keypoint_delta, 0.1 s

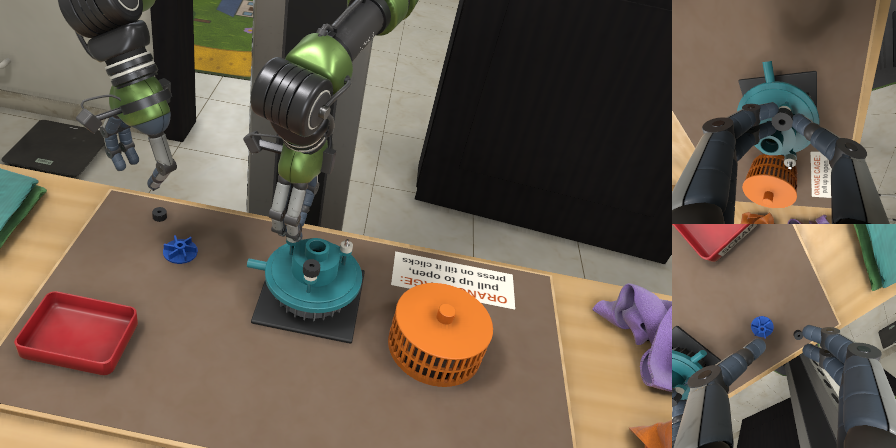R -213 567 738, -9 99 7, -78 -12 61, 40, tips 0 -29 145, 12 28 147, -12 28 147. L 13 610 698, -3 99 -11, 37 12 92, 14, tips 0 17 145, 12 -15 146, -12 -15 146. Base. Camera 740, 8 65 75, 99 -12 0

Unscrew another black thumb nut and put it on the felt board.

R500500500504501497497500503t500500501i500500500m500500500 L492499500498497488532501513t500492497i500504498m500504499 B500500500
